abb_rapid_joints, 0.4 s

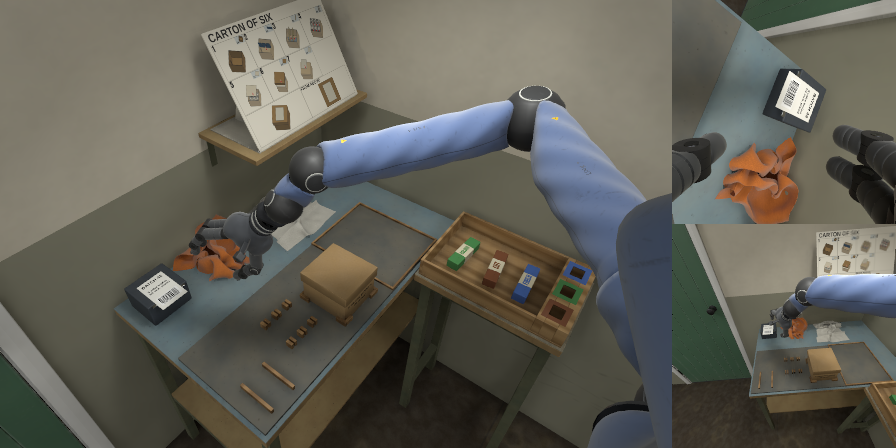R joints 93 39 -102 105 -41 -18 110, 900 -28 226, 52 43 -74, 57 47 67, 91, tips 0 -63 177, 15 52 178, -15 50 178. Torso joints 750. Base. Camera 147 193 988, 60 -45 -67, -60 -80 0
MoveAbsJ [93.3,38.8,-102.0,105.2,-40.7,-17.9,110.2], vmax, fine, tool0;
g_MoveTo 90.9;
Set_thumb [0.0,-62.5,176.6];
Set_index [15.2,52.1,178.0];
Set_middle [-15.2,49.7,177.7];
Set_torso [749.7];
Set_base [0.0,0.0,0.0];

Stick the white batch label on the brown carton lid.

MoveAbsJ [84.7,30.4,-103.6,103.1,-27.1,-45.1,116.0], vmax, fine, tool0;
g_MoveTo 58.6;
Set_thumb [0.0,-47.0,176.6];
Set_index [15.2,32.7,178.0];
Set_middle [-15.2,30.6,177.7];
Set_torso [748.7];
